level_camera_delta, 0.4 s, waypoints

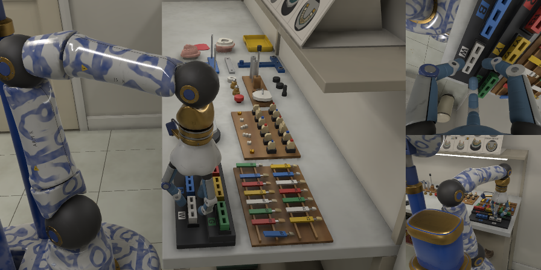R -12 537 649, -1 100 7, 100 1 3, 35, tips 0 -25 147, 22 13 146, -22 13 147. Base. Camera 596, 0 52 86, 100 0 0

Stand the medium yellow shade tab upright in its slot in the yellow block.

R500391500500500500501t500500500i500500500m500500500 B500500500
